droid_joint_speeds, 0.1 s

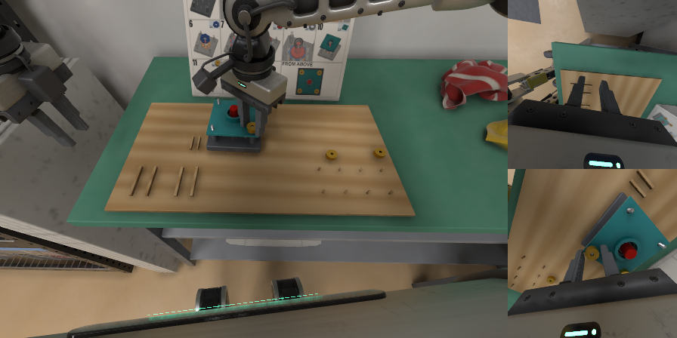R joints 105 19 -107 96 -77 77 121, 429 -39 80, 0 0 -100, 74 68 0, 31. L joints 104 64 -97 113 98 -93 125, 398 276 127, 0 0 -100, 97 -25 0, 28. Torso joints 379. Base. Head -6 56. Camera 111 -8 390, 56 -6 -83, -11 -99 0

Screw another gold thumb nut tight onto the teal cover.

[-0.10, 0.02, 0.10, 0.01, -0.09, 0.07, -2.07, 0.72, -0.02, 0.01, -0.01, 0.01, -0.02, 0.02, 0.00, 0.75, 0.010, 0.000, 0.000, 0.00, 0.00, 0.00]
